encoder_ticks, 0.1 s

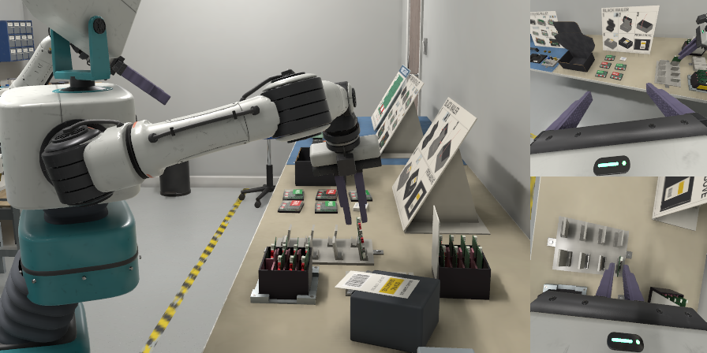R joints 106 20 -103 82 -82 66 -5, 576 -29 95, 27 22 -94, 89 -42 16, 20. L joints 111 121 -41 140 -61 91 24, 264 387 316, 79 -5 -61, -6 -100 0, 128. Torso joints 311. Base. Camera 16 -1184 474, 30 93 -22, 95 -31 -2
3251,2281,871,2982,1119,2797,1988,20,3313,3429,1585,3639,1357,3079,2318,128,311,0,0,2048

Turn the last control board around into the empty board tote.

3241,2281,867,2981,1110,2787,1989,20,3313,3429,1584,3639,1357,3079,2318,128,311,0,0,2048
